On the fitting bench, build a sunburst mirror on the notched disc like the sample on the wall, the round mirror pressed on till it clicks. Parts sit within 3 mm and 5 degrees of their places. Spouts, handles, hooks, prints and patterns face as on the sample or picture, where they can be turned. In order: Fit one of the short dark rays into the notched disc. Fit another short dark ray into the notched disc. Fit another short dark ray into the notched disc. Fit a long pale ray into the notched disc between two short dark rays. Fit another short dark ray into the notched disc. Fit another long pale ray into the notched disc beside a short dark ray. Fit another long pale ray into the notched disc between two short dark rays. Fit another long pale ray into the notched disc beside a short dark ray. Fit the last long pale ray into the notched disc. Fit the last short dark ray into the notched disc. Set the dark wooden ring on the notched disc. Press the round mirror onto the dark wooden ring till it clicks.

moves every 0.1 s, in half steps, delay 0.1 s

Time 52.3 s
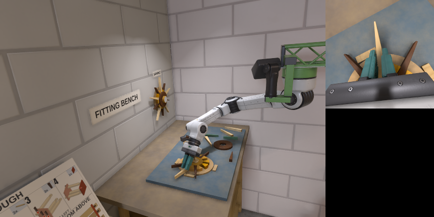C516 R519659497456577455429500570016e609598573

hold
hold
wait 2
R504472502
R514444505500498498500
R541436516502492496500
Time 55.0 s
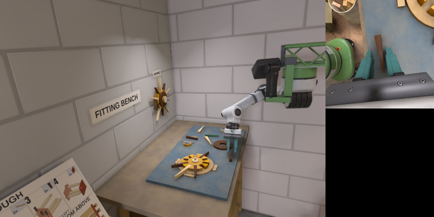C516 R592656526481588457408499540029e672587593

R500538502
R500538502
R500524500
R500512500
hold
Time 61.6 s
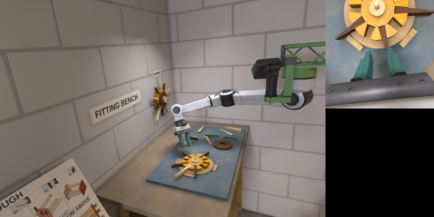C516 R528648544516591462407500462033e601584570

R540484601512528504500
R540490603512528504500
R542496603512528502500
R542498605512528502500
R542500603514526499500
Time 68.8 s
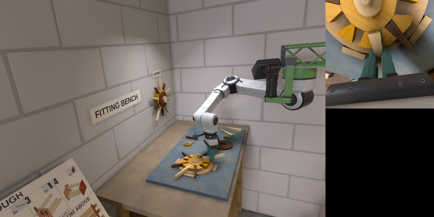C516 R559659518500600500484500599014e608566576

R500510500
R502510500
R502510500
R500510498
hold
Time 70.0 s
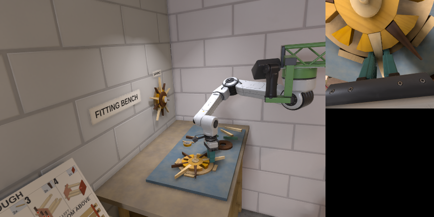C516 R560663518500600500484500599023e607568576

hold
hold
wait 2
R502470504500502502500
R506440512500504504500
R521428535500512506500
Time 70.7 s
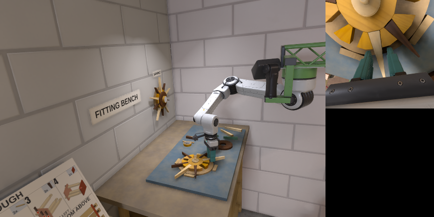C516 R560658519499600500485500599033e608567576

R538436557498518510500
R549450574498520512500
R555466582498520512500
R557482588500518512500
R557488590500518510500
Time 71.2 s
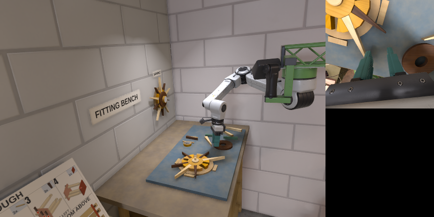C516 R571645536489599500501500600033e630554587

R557494588500520510500e615480522
R557496588500520512500
R557498590502520512500
R557500590502520512500
R559500590502520512500
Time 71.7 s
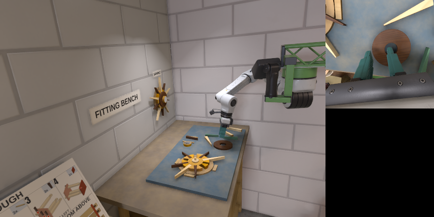C516 R586644560479598504519500598033e662550592

R559498590502520510500
R557498590504520510500
R557500590504520512500
R559500592504520512500
R559498592504520510500
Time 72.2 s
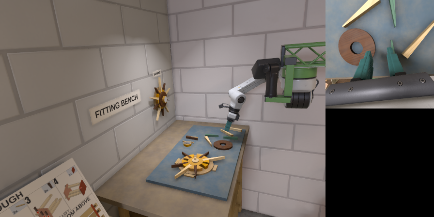C516 R602644585470595512537500593033e690550588

R557500590506520510500
R557504590506520512500
R559510592506520512500
R559516590506520510500
R555526584506518510500
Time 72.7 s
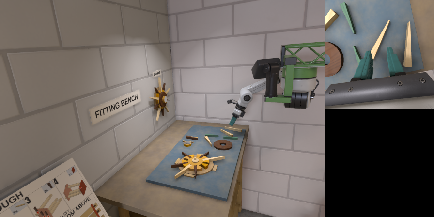C516 R618645609464590522553500585033e710554580

R549536576506518508500
R534544555506516506500
R519544529506512506500e506528500
R506528512
R502508504
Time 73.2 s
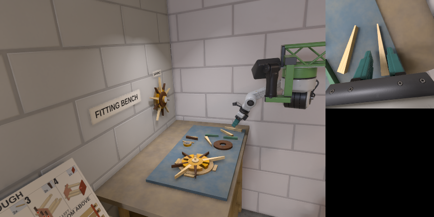C516 R627655624461587532564500577033e717564577

hold
hold
R500520502
R498538504
R498538502
R500524500
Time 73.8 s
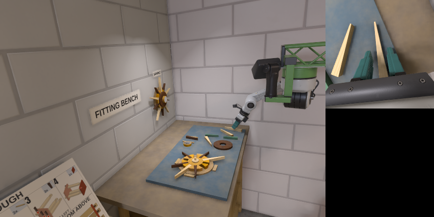C516 R627660624462587532564500577033e716568578

R500512498
hold
hold
hold
R500498500500500500467
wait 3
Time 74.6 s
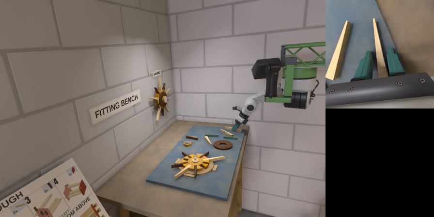C516 R627663624462587532564500577033e715570579

hold
hold
hold
hold
hold
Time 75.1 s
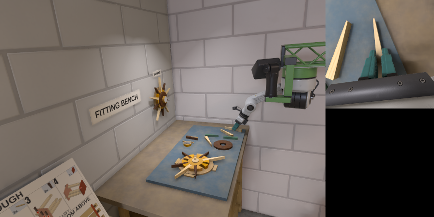C516 R627663624462587532564500577013e716570579

R500500500
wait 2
R498468498500502500500
R492438492500506500500
R475424475500514500500
R454428458500520500500
R438442442500522500500
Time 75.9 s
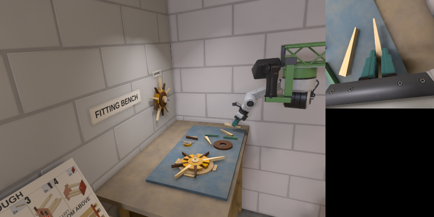C516 R625653622463586534568500573013e715563578

R432460435500524500500
R425476431500524500500
R423484429500524500500e411504541
R423492427500524500500
R423496427500524500500
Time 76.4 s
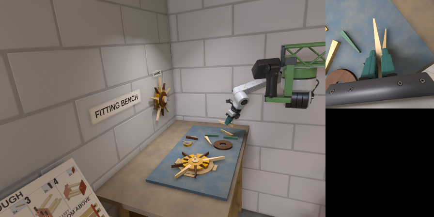C516 R608643607470586541580500559013e699558587

R425498427500524500500
R423500425500524500500
R423500425500524500500e365522517
R423500427500524500500e360520505
R425500427500524500500
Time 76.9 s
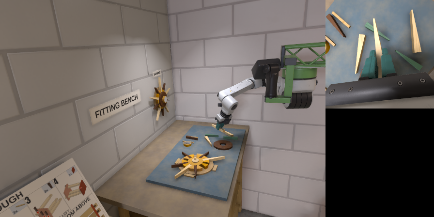C516 R586642585481586546592500538013e667565594

R425500427500524500500
R425500425500522500500
R423500425500522500500
R423502427500522500500
R425506427500524500500e384518446
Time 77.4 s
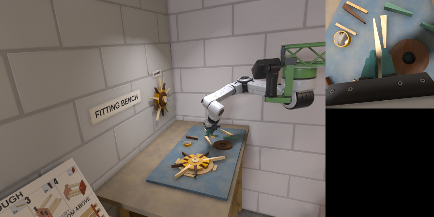C516 R565642565491586550598500517013e631571589

R425510427500524500500e386500436
R425516427500522500500e393500430
R429528431500522502500
R440540438500520502500
R460548459500516502500
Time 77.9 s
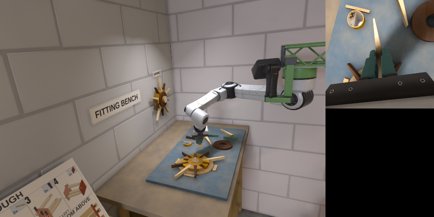C516 R546646546502586550600500496013e602575572

R479548479500512500500
R494530492498506500500
hold
hold
hold
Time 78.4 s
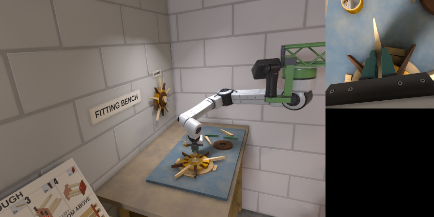C516 R540656540507587549599500486013e595582564

hold
R500500500
R500502500
R500506500
R500510500
R500512500
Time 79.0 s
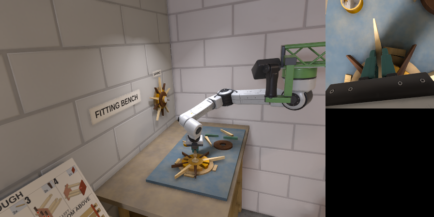C516 R540656540507587549599500486013e595582564

R500510500
R500510500
R500510498
R502512498
R502510500
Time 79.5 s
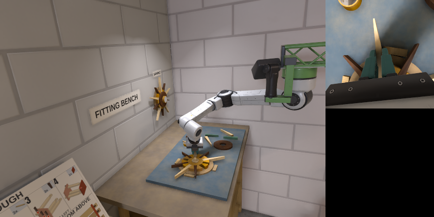C516 R540660540507587549599500487013e595584564

hold
hold
R500500500502502500519
hold
R500500500500500500500
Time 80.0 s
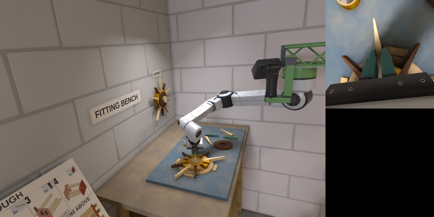C516 R540661540507586550599500486013e594585563

hold
hold
hold
hold
hold
R502470504
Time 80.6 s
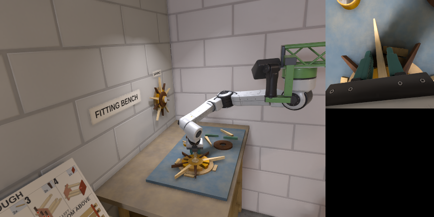C516 R540661540507586550599500486032e594585563

R508444512500498500500
R523438537498494500500
R538450563498490500500
R549466578498490500500
R553482582498490500500
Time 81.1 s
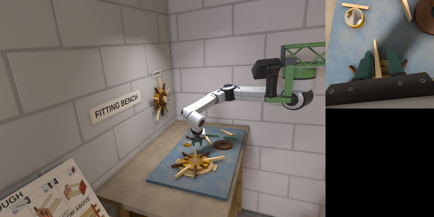C516 R546649550504587549600500491032e602577571

R553492586498490500500
R553498586498490500500
R553502586498490500500
R553508586498490498500
R551516580498490498500
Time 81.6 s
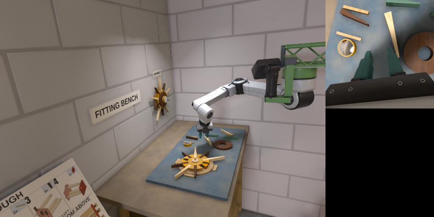C516 R560648572499588548600500501032e624572586

R545524572498490500500
R532534553498492500500
R519536531498494500500
R508524512
R504508504
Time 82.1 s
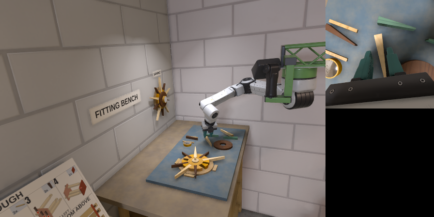C516 R568655586497589546600500508032e641573592

hold
hold
R500520498
R500538500
R500538500
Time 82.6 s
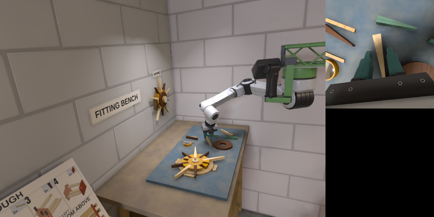C516 R569657587496589546600500508032e641575592

R500524500
R500512500
R500504500
hold
hold
R500498498500498500467
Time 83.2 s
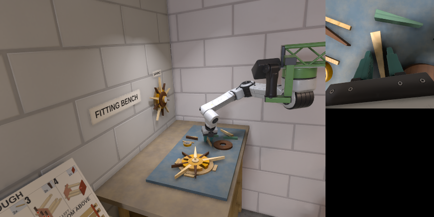C516 R569663587496589546600500508032e640579592

hold
R500500500500500500500
hold
hold
hold
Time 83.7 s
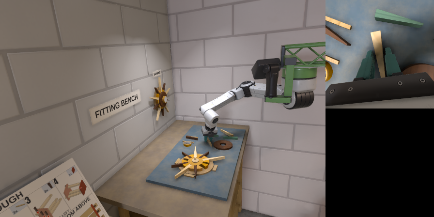C516 R569663587496589546600500508022e640579592

hold
hold
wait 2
R500466496500498500500
R497434486500496500500
R491420460500494500500
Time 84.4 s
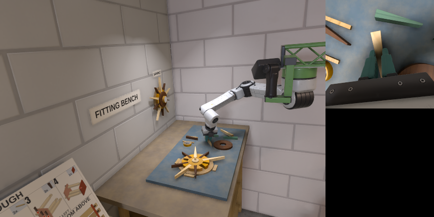C516 R569661587496589546600500509014e640577592

R483428431500490500500
R479444409500488500500
R476462399500488500500
R474478393500488500500
R474486389500488500500
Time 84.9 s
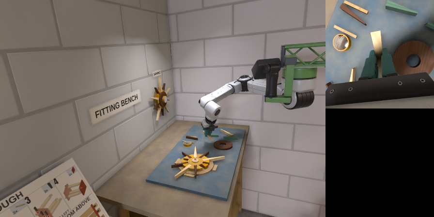C516 R564645568491589545598500518014e632568589

R474494389500488498500
R474498389500488500500
R474500389500488500500
R474500389500486500500
R474502389500486500500
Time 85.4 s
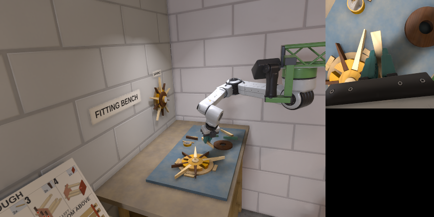C516 R557643538487589544596500529014e610570578

R476504391500488500500
R476510389498488500500
R474516391498488500500
R474528397500488500500
R479540409500488500500
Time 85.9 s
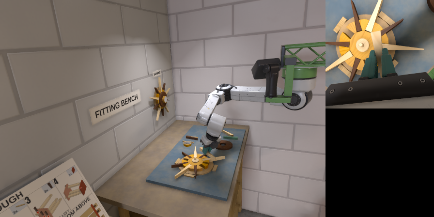C516 R550645509482589542592500540014e590575559

R486548436500490502500
R493548466498492502500
R497532486
hold
R500500500500500500500
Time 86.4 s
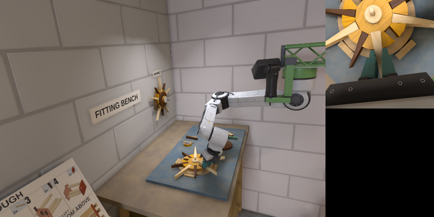C516 R547656494478589540588500547014e582582547

hold
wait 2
R500500500502500500500
R500504500
R500508498
R500510498
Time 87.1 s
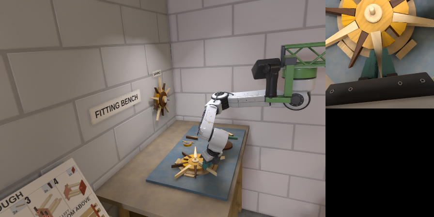C516 R547657494478588541588500547014e582582546

R500512500
R500514500
R502512500
R502510500
R500510500
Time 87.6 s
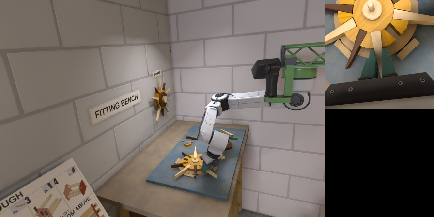C516 R547660494478588541588500547014e582584546

R500506500
hold
hold
R500498500500500500519
hold
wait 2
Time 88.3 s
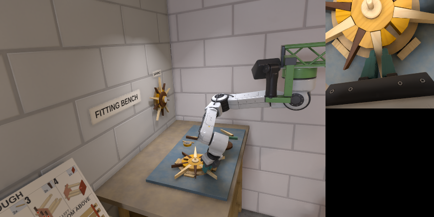C516 R547661494478589541588500547014e582585546

hold
hold
hold
hold
R504468506
R509438516
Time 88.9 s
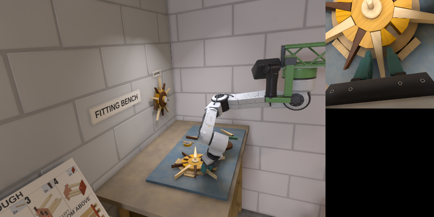C516 R547661494478589541588500547033e582585546

R522428541502502500500
R535438567504502502500e532434557
R547454586504502502500e547428568
R552470594e559442572
R554484596502502500500
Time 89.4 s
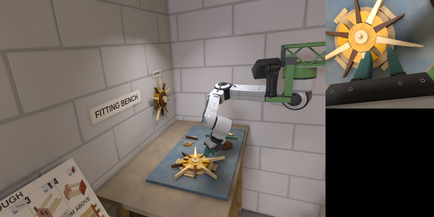C516 R554646507478587543589500546033e589571558

R554490598504504502500
R554494598
R554496598504502502500
R554498596504502502500
R552500596504502500500
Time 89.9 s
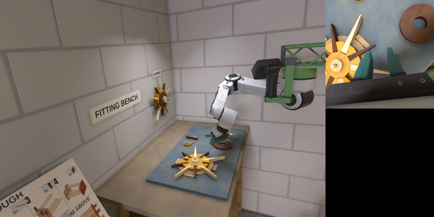C516 R570643536477586546590500544033e610563578

R552500598504502500500
R554498598504502502500e616486546
R554498596504504502500e615484538
R554498596e617478526
R554498598504502502500e617470516
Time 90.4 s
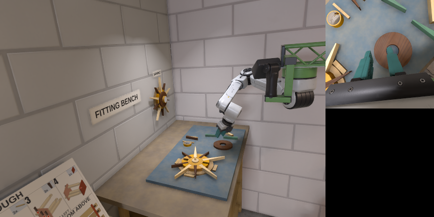C516 R583643562477584550591500542033e639557590

R554500598504502502500e610470506
R552502596504502502500e606474500
R552504598504502502500e600478494
R554508598504502502500e596482490
R552514594502502502500e584490487
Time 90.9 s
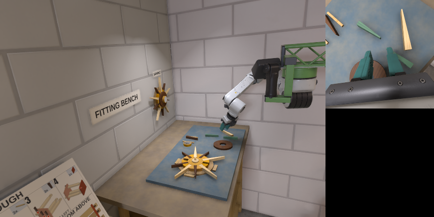C516 R598644588477582553591500540033e669550592

R549526590502502502500e570504489
R545536582504502502500e554516494
R532544557
R517546531502502500500
R507528514502502500500
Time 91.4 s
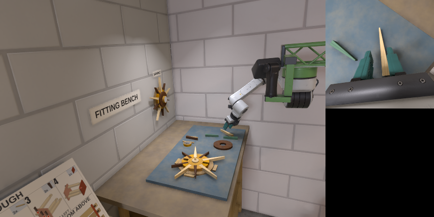C516 R608653608477580555592500539033e685552590

R502510502
hold
hold
R500520500
R500538500
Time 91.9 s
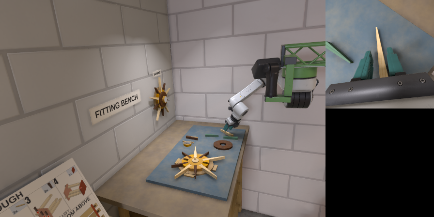C516 R609656609477580556592500538033e686556591

R500538502
R500524500e494516504
R500512500
hold
hold
